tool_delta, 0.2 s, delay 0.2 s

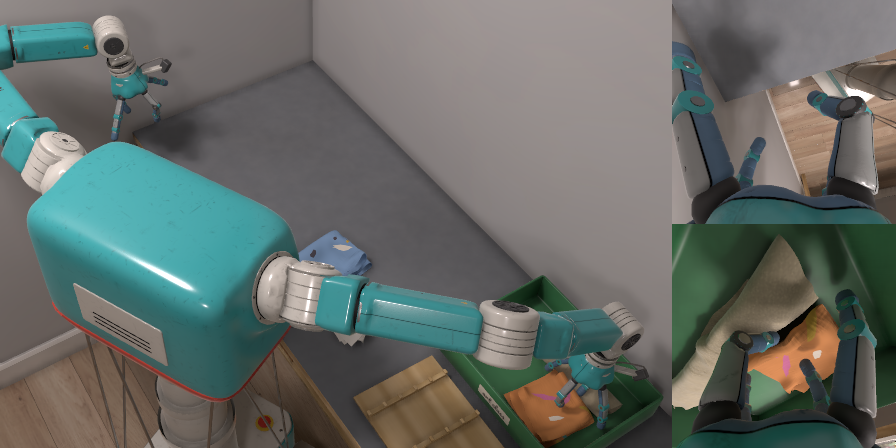R 491 1453 818, -14 99 -7, -83 -15 -53, 39, tips 0 -16 123, 73 0 123, 0 36 123, -73 0 123. L -418 1302 1444, 15 99 0, 87 -13 -47, 69, tips 0 41 123, 97 0 108, 0 -42 123, -96 0 109. Base. Camera 1484, 1 76 65, 100 -2 0

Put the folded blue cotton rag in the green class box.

R499499472504500500501t500499500i500500500m500500500r500500500 L500500500500500500501t500500500i500500500m500499500r499500500 B500500500
